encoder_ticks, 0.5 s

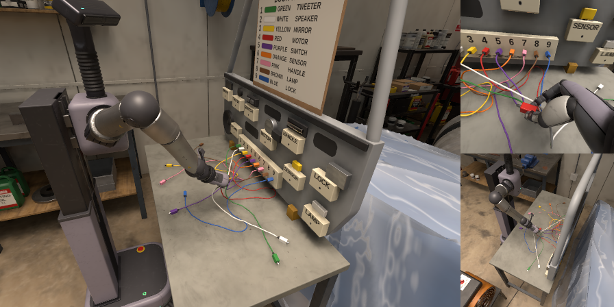R joints 147 52 -11 124 -30 18 23, 456 -231 102, 18 62 -77, 89 -44 -14, 3, tips 12 29 105, 13 50 107, 5 38 53, -9 36 47. Torso joints 807. Base. Camera 177 -981 673, 34 81 -48, 93 -37 3
3719,2636,1927,3453,1707,2247,2313,3,12,29,105,13,50,107,5,38,53,-9,36,47,807,0,0,2048

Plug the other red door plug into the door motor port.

3692,2529,1892,3487,1921,2394,2392,0,13,41,101,15,37,102,5,38,53,-9,36,47,806,0,0,2048
